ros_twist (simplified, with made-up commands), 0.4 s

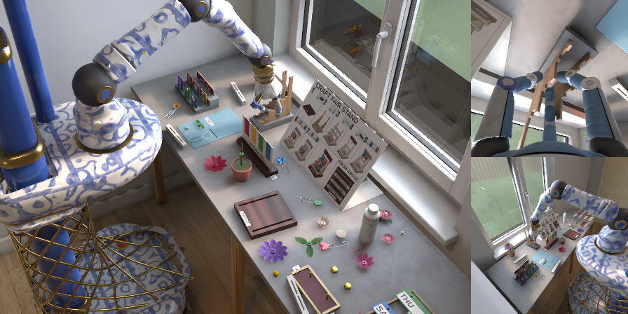R 661 68 66, 26 1 -96, 0 100 1, 26, tips 0 -21 147, 18 11 147, -18 11 147. Base. Camera -213 -1244 1320, 35 64 -69, 88 -48 0

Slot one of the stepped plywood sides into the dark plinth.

twist: {linear: {x: 0.000, y: 0.000, z: -0.001}, angular: {x: 0.00, y: 0.00, z: 0.00}}
gripper: {position: 0.012}
thumb: {thumb_x: 0.000, thumb_y: 0.021, thumb_z: -0.001}
index: {index_x: -0.017, index_y: -0.009, index_z: 0.000}
middle: {middle_x: 0.017, middle_y: -0.009, middle_z: 0.000}
cmd_vel: {linear: {x: 0.000, y: 0.000}, angular: {z: 0.000}}
